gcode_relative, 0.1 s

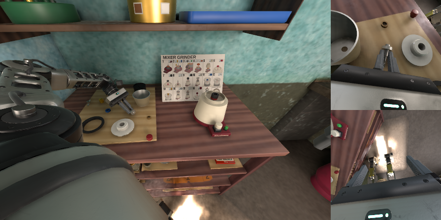R 377 -145 257, 0 0 -100, 0 -100 0, 110. L 313 504 27, 14 -73 -67, -98 -19 0, 12. Head 42 42. Camera 103 56 434, 56 50 -66, 66 -75 0

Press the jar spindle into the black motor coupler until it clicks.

T2 G91 G1 X0.0 Y0.0 Z2.3 A0.0 B0.0 C0.0 S0.2
